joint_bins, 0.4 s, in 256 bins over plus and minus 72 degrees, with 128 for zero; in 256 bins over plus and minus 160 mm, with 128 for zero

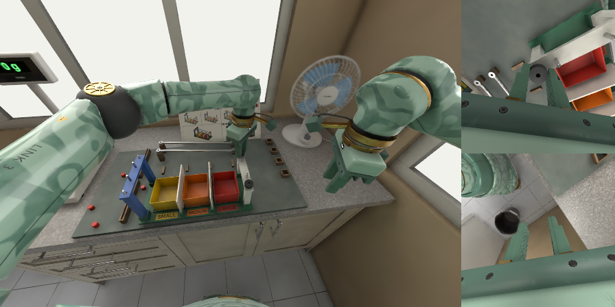R joints 87 55 -67 129 -132 134 128, 353 -223 233, 1 0 -100, 97 -24 1, 31. L joints 100 1 -101 63 131 -100 149, 524 -16 160, 0 0 -100, -85 53 0, 25. Torso joints 402. Base. Camera 128 3 532, 72 3 -70, 4 -100 0

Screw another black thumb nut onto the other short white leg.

128 128 128 128 128 128 128 71 127 128 128 127 127 129 127 0 128 128 128 128
